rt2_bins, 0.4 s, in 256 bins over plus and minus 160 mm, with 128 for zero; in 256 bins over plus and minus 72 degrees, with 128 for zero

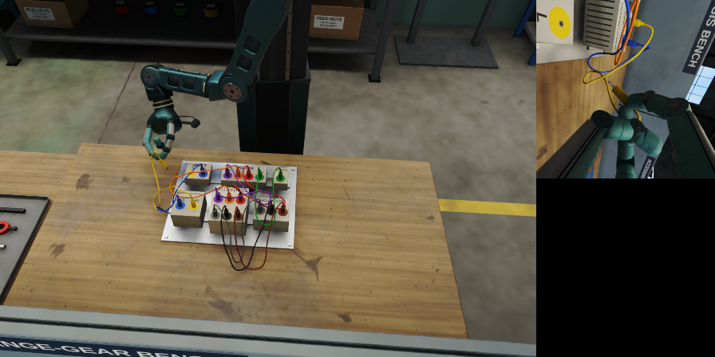R 155 -332 967, 96 -4 -27, 24 -34 91, 16, tips 0 30 106, 10 6 149, -6 4 147. Base. Camera 988 -69 1866, -63 3 -77, 5 100 0

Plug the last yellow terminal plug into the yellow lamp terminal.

0 127 144 131 103 138 180 254 128 128 128 128 128 128 128 128 128 128 128 128
